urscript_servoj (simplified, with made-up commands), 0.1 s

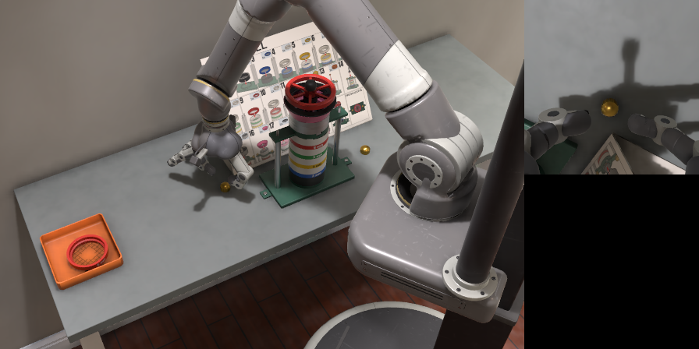R joints 8 41 4 112 -14 31 -3, 554 -40 50, 0 0 -100, 100 -8 0, 38, tips 0 -34 159, 30 125 156, 0 28 160, -30 124 157. Torso joints 771. Base. Camera -72 879 1235, 33 -60 -73, -88 -47 -2
servoj([0.1386, 0.7239, 0.0694, 1.9577, -0.2436, 0.5377, -0.0522])
rq_move(191)
set_thumb([0.000, -0.034, 0.159])
set_index([0.030, 0.125, 0.156])
set_middle([0.000, 0.028, 0.160])
set_ring([-0.030, 0.124, 0.157])
set_torso([0.771])
set_base([0.000, 0.000, 0.0000])

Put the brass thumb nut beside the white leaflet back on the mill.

servoj([0.1489, 0.7573, 0.0656, 1.9535, -0.2393, 0.5032, -0.0518])
rq_move(192)
set_thumb([0.000, -0.032, 0.157])
set_base([0.000, 0.000, -0.0003])
